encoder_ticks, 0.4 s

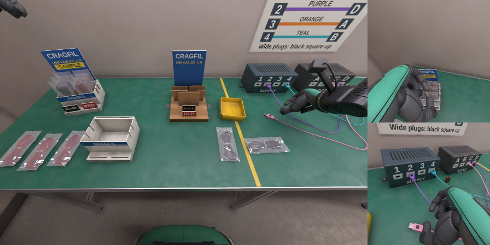R joints 104 90 -97 122 49 -55 99, 547 -366 54, 32 33 -89, 72 -69 0, 11, tips 17 28 106, 18 65 108, 6 43 74, -10 40 66, -22 39 60. L joints 103 70 -48 107 72 -97 75, 547 335 321, 26 -34 -90, -78 -63 1, 5, tips 17 -32 107, 18 -61 108, 6 -44 74, -10 -40 66, -22 -39 59. Torso joints 154. Base. Head 0 35. Camera 192 0 388, 65 0 -76, 0 -100 0
3232,3074,945,3432,2611,1422,3171,11,17,28,106,18,65,108,6,43,74,-10,40,66,-22,39,60,3222,2849,1502,3263,2863,947,2906,5,17,-32,107,18,-61,108,6,-44,74,-10,-40,66,-22,-39,59,154,0,0,2048,2047,2451

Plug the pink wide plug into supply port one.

3210,3127,934,3461,2615,1487,3118,11,17,28,106,17,65,108,6,43,74,-10,40,66,-21,39,60,3222,2849,1502,3263,2862,947,2906,5,18,-32,106,18,-62,108,6,-44,74,-10,-41,66,-21,-39,59,154,0,0,2048,2047,2450
